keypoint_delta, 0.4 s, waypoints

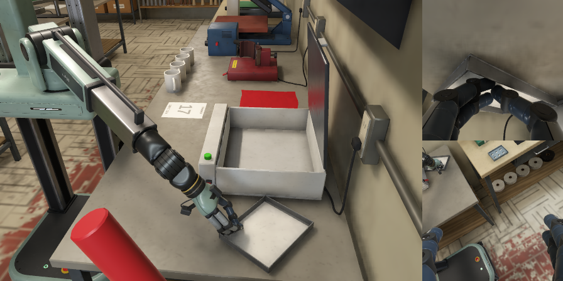R -760 278 582, 59 77 -24, -56 17 -81, 126, tips 0 -75 146, 12 74 147, -12 74 147. L 41 665 643, 64 76 -9, 13 0 99, 0, tips 0 6 144, 12 -5 146, -12 -6 146. Camera 692, -2 53 85, 100 3 0

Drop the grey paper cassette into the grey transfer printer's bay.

R500500500 L434500502t500483490i500514493m500514493
